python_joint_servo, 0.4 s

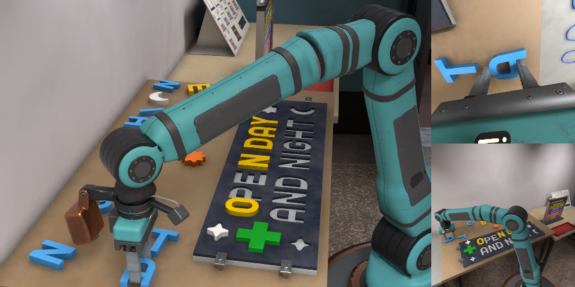R joints -37 14 92 0 74 41, 643 433 23, 0 0 -100, 7 100 0, 51. Base. Camera 419 1253 718, 9 -88 -47, -99 -10 0
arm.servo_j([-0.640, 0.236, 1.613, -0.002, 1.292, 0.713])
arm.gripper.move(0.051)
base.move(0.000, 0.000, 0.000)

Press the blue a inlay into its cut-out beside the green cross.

arm.servo_j([-0.640, 0.169, 1.612, -0.003, 1.363, 0.552])
arm.gripper.move(0.041)
